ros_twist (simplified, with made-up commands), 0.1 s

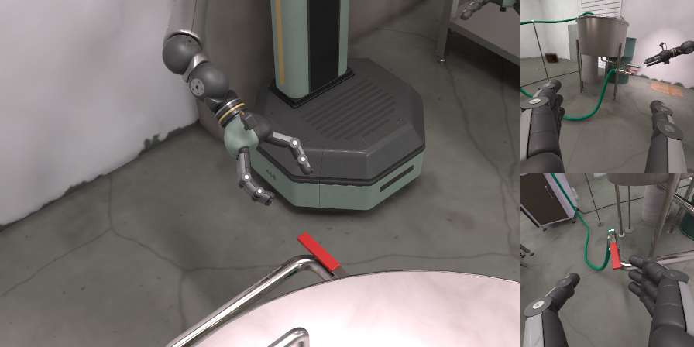R 459 -557 664, 86 5 -51, -3 -99 -15, 73, tips 0 -51 145, 23 40 146, 0 40 146, -23 40 146. L 418 98 699, 52 -85 -7, -85 -52 -1, 126, tips 0 76 145, 23 -74 147, 0 -74 147, -23 -74 147. Camera 1093 -1019 1530, -57 37 -73, 61 79 -7

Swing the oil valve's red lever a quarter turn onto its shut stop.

right_twist: {linear: {x: 0.100, y: -0.004, z: -0.063}, angular: {x: -0.25, y: 0.55, z: -0.16}}
right_gripper: {position: 0.058}
right_thumb: {thumb_x: 0.000, thumb_y: 0.026, thumb_z: -0.004}
right_index: {index_x: 0.000, index_y: 0.028, index_z: 0.000}
right_middle: {middle_x: 0.000, middle_y: 0.028, middle_z: 0.000}
right_ring: {ring_x: 0.000, ring_y: 0.028, ring_z: 0.000}
left_twist: {linear: {x: 0.000, y: 0.000, z: 0.000}, angular: {x: 0.00, y: 0.00, z: 0.00}}
left_gripper: {position: 0.126}
left_thumb: {thumb_x: 0.000, thumb_y: 0.000, thumb_z: 0.000}
left_index: {index_x: 0.000, index_y: 0.000, index_z: 0.000}
left_middle: {middle_x: 0.000, middle_y: 0.000, middle_z: 0.000}
left_ring: {ring_x: 0.000, ring_y: 0.000, ring_z: 0.000}
